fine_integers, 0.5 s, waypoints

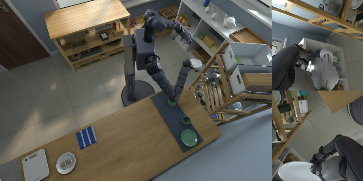R 503 -101 173, 77 56 -31, -25 -18 -95, 0, tips 15 39 124, 23 50 125, 6 53 125, -10 43 56, -22 41 51. L 528 225 181, 36 28 -89, -73 68 -8, 72, tips 15 -6 125, 21 -96 127, 4 -91 126, -12 -90 122, -28 -90 109. Base. Camera -145 -832 1201, 6 45 -89, 99 -11 1
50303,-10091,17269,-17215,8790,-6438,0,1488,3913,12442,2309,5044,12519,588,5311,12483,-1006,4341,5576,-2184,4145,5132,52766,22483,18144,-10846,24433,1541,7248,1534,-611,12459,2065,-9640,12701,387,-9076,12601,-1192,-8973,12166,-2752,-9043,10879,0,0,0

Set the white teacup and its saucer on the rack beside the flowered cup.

53678,-26515,14676,-15240,12334,-9443,0,1974,6307,11430,2046,3986,12049,598,4767,12319,-1019,4370,5550,-2114,4058,5217,52739,22483,18207,-10846,24426,1544,5767,1465,-2511,12356,1966,-9421,12798,411,-7806,12430,-1129,-8708,12162,-2789,-9174,10798,-5,0,4
